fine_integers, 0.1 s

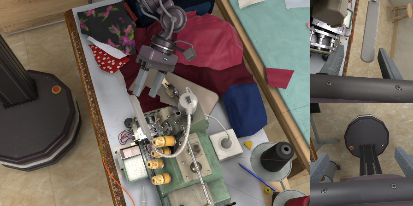R 306 37 421, 0 0 -100, 0 -100 0, 110. L 440 542 215, 56 -56 -61, 9 -69 71, 56. Camera 836 444 1006, -41 13 -90, 31 95 0
30571,3750,42112,31397,-7,-42,11000,43993,54180,21524,22812,3960,6569,5621

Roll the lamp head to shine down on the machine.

30519,3797,42122,31406,8,-19,11000,44523,52834,21731,22000,3544,6588,5622
